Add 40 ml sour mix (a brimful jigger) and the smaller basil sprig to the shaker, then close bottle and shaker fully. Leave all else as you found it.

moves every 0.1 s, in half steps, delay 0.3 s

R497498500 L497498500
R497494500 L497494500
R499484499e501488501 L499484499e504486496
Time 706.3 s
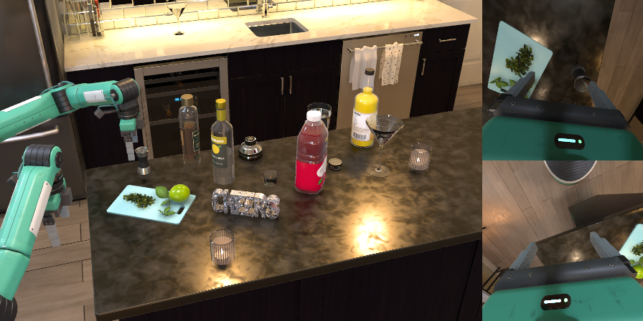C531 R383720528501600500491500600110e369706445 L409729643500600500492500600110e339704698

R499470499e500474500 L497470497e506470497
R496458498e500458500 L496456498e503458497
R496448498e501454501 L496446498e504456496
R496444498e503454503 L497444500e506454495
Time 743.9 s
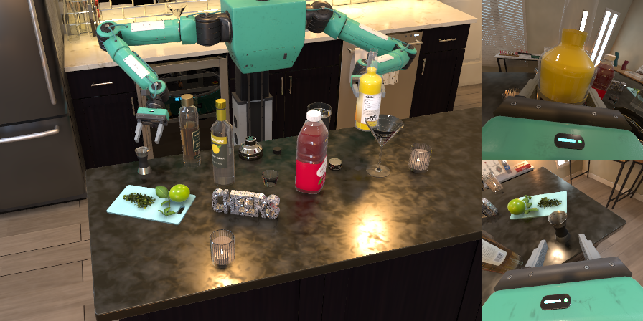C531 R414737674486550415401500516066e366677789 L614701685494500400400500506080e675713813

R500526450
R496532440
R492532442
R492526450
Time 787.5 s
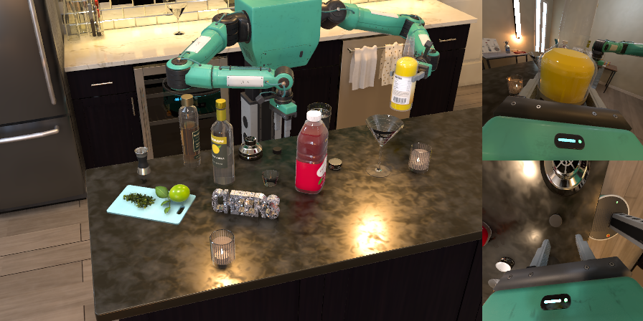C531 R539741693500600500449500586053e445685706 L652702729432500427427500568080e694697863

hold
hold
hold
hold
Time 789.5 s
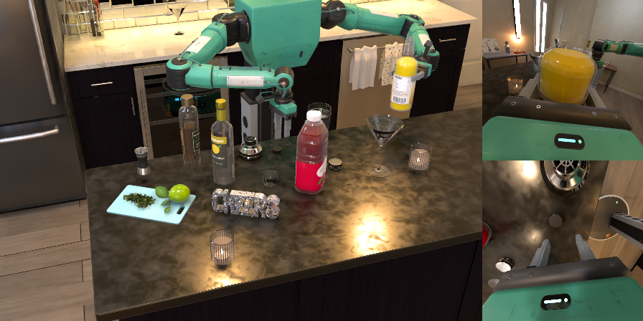C531 R538740693500600500449500586053e445684706 L652702729432500427427500568080e694697863

hold
hold
hold
hold
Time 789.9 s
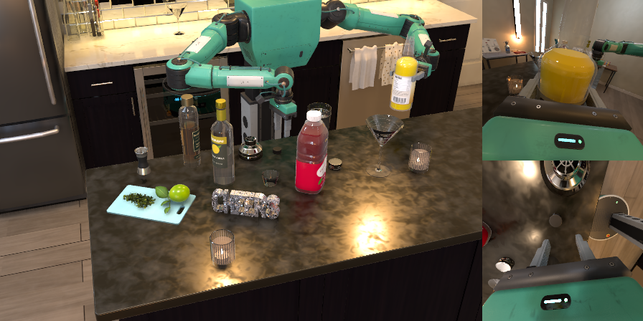C531 R538740693500600500449500586053e445684706 L652702729432500427427500568080e694697863

hold
hold
hold
hold
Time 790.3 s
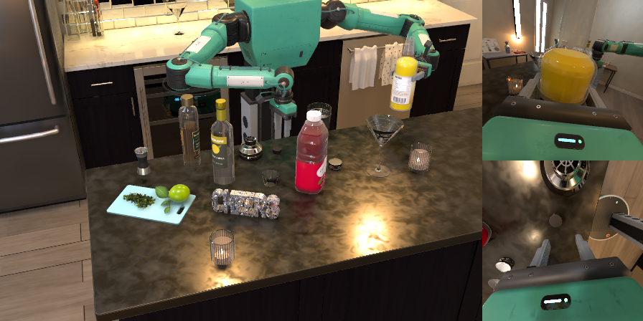C531 R538740693500600500449500586053e445684706 L652702729432500427427500568080e694697863

hold
hold
hold
hold
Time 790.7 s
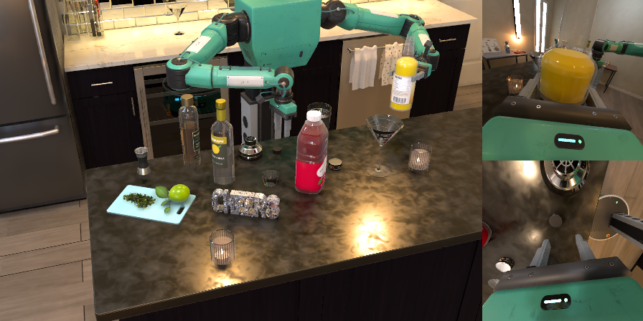C531 R538740693500600500449500586053e445684706 L652702729432500427427500568080e694697863

hold
hold
hold
hold
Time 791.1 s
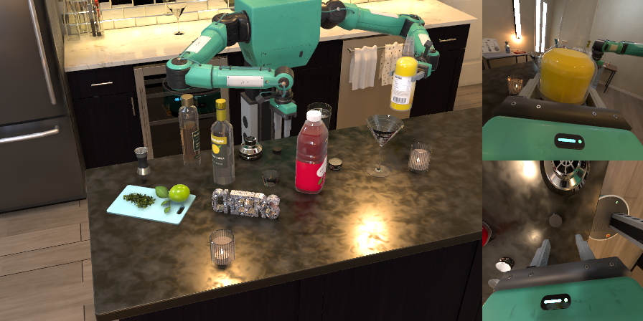C531 R538740693500600500449500586053e445684706 L652702729432500427427500568080e694697863

hold
hold
hold
hold
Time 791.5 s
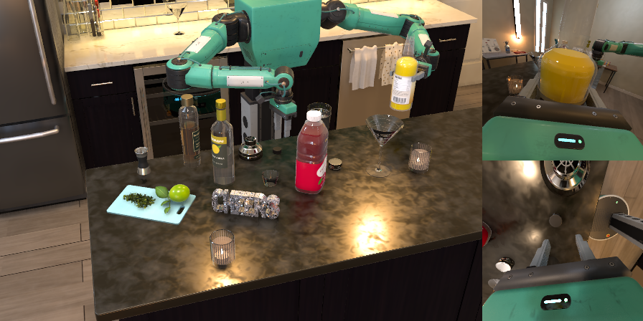C531 R538740693500600500449500586053e445684706 L652702729432500427427500568080e694697863

hold
hold
hold
hold
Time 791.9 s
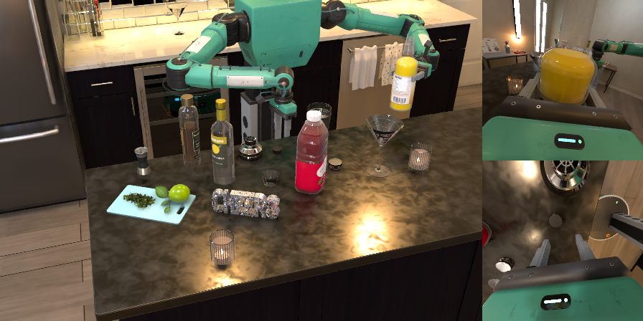C531 R538740693500600500449500586053e445684706 L652702729432500427427500568080e694697863

hold
hold
hold
hold
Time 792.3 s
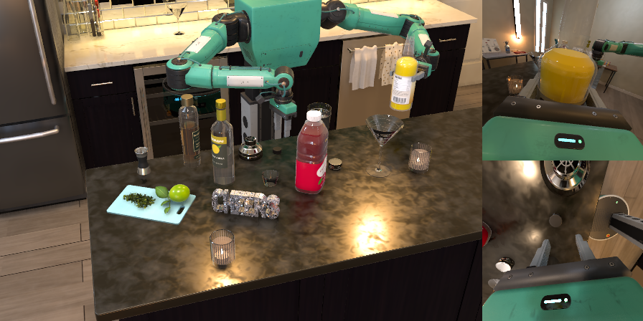C531 R538740693500600500449500586053e445684706 L652702729432500427427500568080e694697863

R489512494
R482526484
R474548475
R471560472
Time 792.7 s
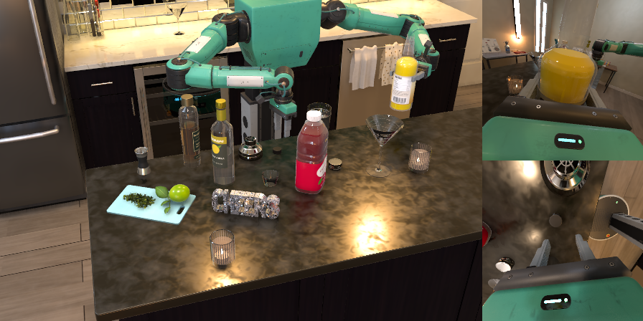C531 R538741693500600500448500586053e445685706 L652702729432500427427500568080e694697863

R478560479
R489546491
R496530501
R498516504500500500460
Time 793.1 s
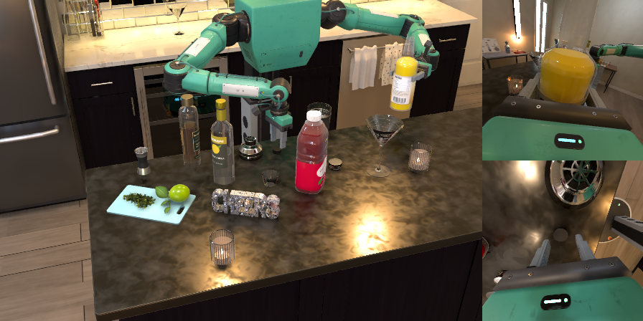C531 R534751688500600500449500586053e443688707 L652702729432500427427500568080e694697863

R497506503500500500460
R496500501500500500462
hold
hold
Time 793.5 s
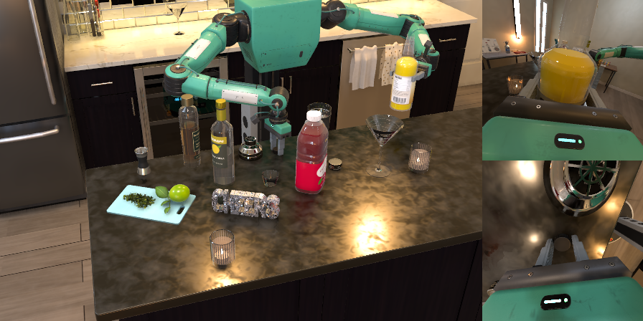C531 R534757687500600500449500586032e443692708 L652702729432500427427500568080e694697863

hold
R496482501 L476496501500508500500
R496458501 L452502496500518500500
R501424499496494498500e500466494 L421510483500532500500
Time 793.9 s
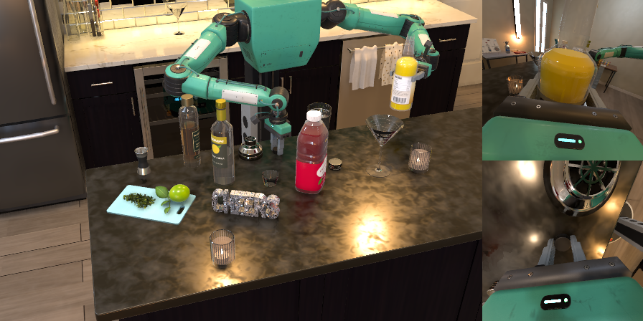C531 R534757687500600500449500586031e443692708 L652702729432500427427500568080e694697863

R506398495492484500500e503452492 L401516470497544500500
R516382485482460498500e510448490 L390518461497550500500
R528382480473436498500e517446489 L388518459500550500500
R539386483469420499500e520448489 L388514462501550499500
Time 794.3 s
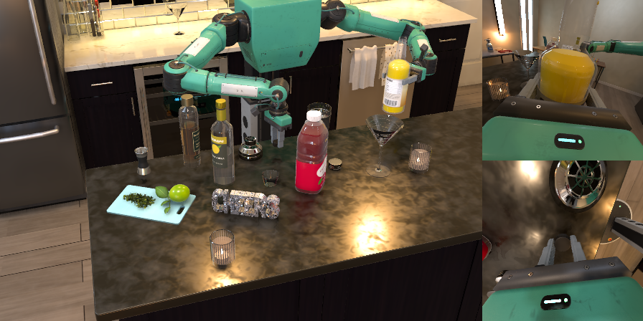C531 R534743686500600497444503583031e442685707 L638705726417500444444500583080e694706850

R550388492472412499500e523454489 L389512467500552500500
R557388502475410499500e529456490 L394510468499550499500
R562392511480412499500e539456489 L401512470500548500500
R564394519486416502500e543458487 L423506476500536500500
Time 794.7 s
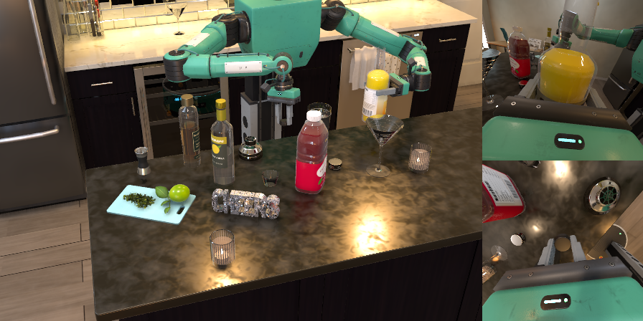C531 R541722683506598481414515548031e444677706 L618709718404500473473500596080e689714829

R564396528490422504500e551456488 L448502486499524501500
R567398536491428505500 L476498498
R569400545496432507500 L493494504500504500500
R571404549500436508500
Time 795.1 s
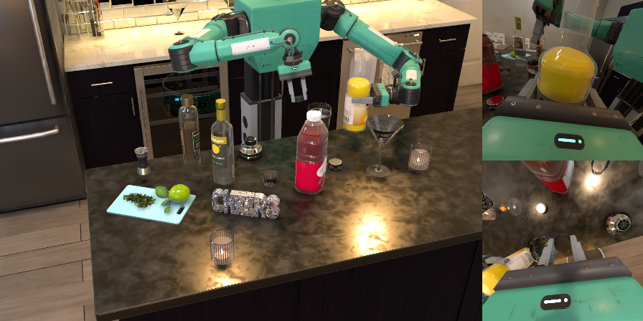C531 R556698686520595476403516480031e453665703 L599713711400500506506500600080e676719800

R570408552501440510500
R575418553502442511500
R579426555504444516500e610452504
R587440555505446517500e626452511
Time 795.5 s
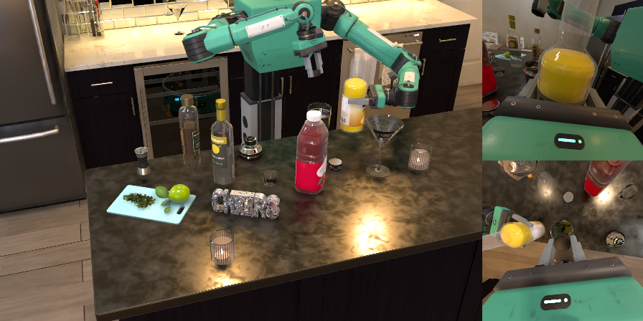C531 R571678695523596485422509438031e469655701 L598713711400500508508500600080e676719798

R596454553505448520500e637460520
R600478546505452523500e643468530
R598498537503460524500e633462543
R576508525502472517500e601470540
